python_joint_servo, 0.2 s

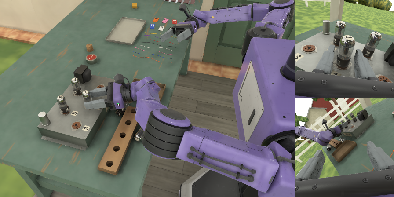R joints 87 123 77 114 19 -72 119, 377 -417 124, 61 79 -7, 71 -58 -41, 94. L joints 101 -5 59 82 -121 -104 -29, 639 -47 81, 97 20 -17, 20 -98 0, 44. Torso joints 613. Camera 351 507 697, 10 -69 -72, -99 -14 0
right.servo_j([1.514, 2.148, 1.341, 1.991, 0.329, -1.256, 2.075])
right.gripper.move(0.094)
left.servo_j([1.770, -0.084, 1.031, 1.432, -2.109, -1.817, -0.500])
left.gripper.move(0.044)
torso.move(0.613)

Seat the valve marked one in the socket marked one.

right.servo_j([1.514, 2.146, 1.339, 1.990, 0.329, -1.255, 2.073])
left.servo_j([1.768, -0.086, 1.028, 1.430, -2.111, -1.816, -0.498])
left.gripper.move(0.052)
